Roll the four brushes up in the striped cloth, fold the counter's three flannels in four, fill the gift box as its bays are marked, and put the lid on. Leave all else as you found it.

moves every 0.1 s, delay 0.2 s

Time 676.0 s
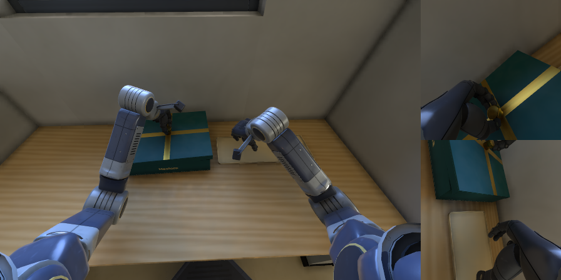C548 R535618350537590520437509577070t515505624i524589625m507590625r490540566l479539560e585614286 L456612364500600500503500400022t516473624i524436626m506436625r490457556l478458551e428614287

L501495498502501501500
L501496498501502501500
L501496498501502501500
L501495498501501501500
L501495497501501501500
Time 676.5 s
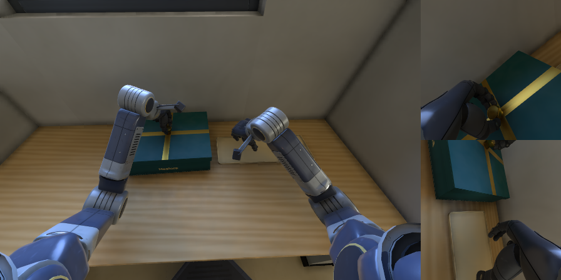C548 R535618350537590520437509577070t515505624i524589625m507590625r490540566l479539560e585614286 L456611363498600502500502400022t516473624i524435626m506436625r490457556l478458551e428613287

L501498497501501501500
L500501498
L499502499
L500502499
L500502499
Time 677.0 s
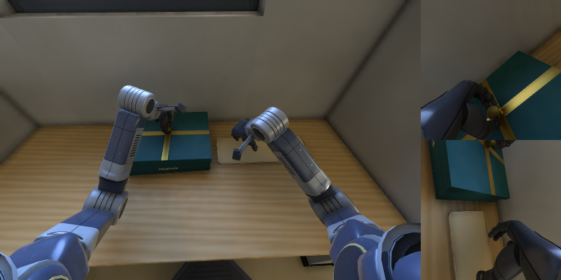C548 R535618350537590520437509577070t515505624i524589625m507590625r490540566l479539560e585614286 L456611363497600503499503400022t516473624i524435626m506436625r490457556l478458551e428614287

L500502499
L499501500
hold
L498499500
L497499501t501472490
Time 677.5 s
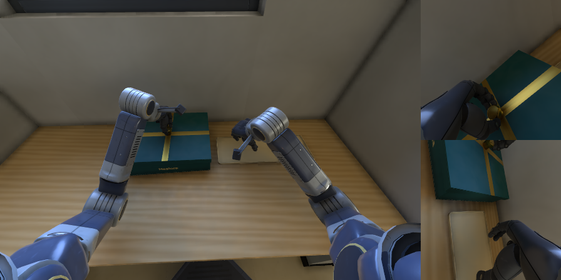C548 R535618350537590520437509577070t515505624i524589625m507590625r490540566l479539560e585614286 L456612363497600503499503400022t516473624i524435626m506436625r490457556l478458551e428614286

hold
hold
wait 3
L500498500
hold
L499499500
